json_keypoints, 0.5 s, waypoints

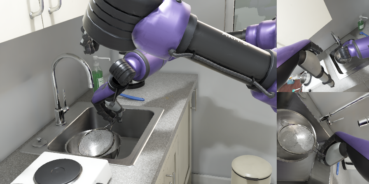R 830 -231 11, -13 -40 -91, 97 -24 -3, 19, tips 27 59 217, 36 106 219, 7 105 219, -22 101 212, -48 104 191. L 663 47 440, 0 0 -100, -100 0 0, 168, tips 26 19 216, 37 -182 218, 7 -183 219, -22 -184 213, -49 -181 180. Camera 262 1060 695, 30 -88 -37, -95 -30 -6
{"right": {"points": [845.9, -182.9, 119.8, 811.0, -226.3, 11.8, 849.2, -235.8, 10.4], "thumb": [26.6, 59.4, 217.2], "index": [36.0, 105.5, 219.4], "middle": [6.7, 104.6, 218.7], "ring": [-22.2, 100.9, 212.2], "little": [-48.0, 104.2, 191.0]}, "left": {"points": [662.8, 46.8, 560.1, 569.0, 47.1, 440.0, 757.0, 47.4, 440.2], "thumb": [26.4, 18.6, 216.2], "index": [36.8, -182.4, 218.3], "middle": [7.0, -183.0, 219.2], "ring": [-21.9, -184.0, 212.7], "little": [-49.0, -180.8, 180.0]}}

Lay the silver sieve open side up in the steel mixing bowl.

{"right": {"points": [845.2, -180.8, 89.0, 819.6, -225.1, -20.3, 843.4, -230.8, -20.8], "thumb": [23.6, 88.4, 207.2], "index": [35.4, 86.9, 212.8], "middle": [7.1, 97.5, 216.0], "ring": [-21.8, 97.8, 211.2]}, "left": {"points": [662.4, 46.6, 560.4, 568.6, 46.8, 440.2, 756.6, 47.0, 440.6]}}
